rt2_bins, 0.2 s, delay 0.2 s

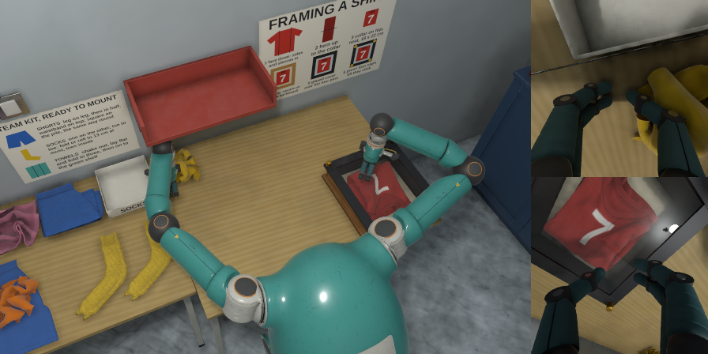R 385 -345 160, -1 1 -100, -69 72 1, 39, tips 0 -29 145, 12 27 146, -12 27 147. L 684 280 16, -1 0 -100, 97 -26 -1, 19, tips 0 18 145, 12 -18 146, -12 -18 146. Base. Camera -378 395 1491, 53 -25 -81, -41 -91 1

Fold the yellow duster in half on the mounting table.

0 128 128 128 128 128 128 176 128 128 128 128 128 128 128 128 128 128 128 128 128 128 128 211 128 128 128 128 128 128 128 127 128 128 128 128
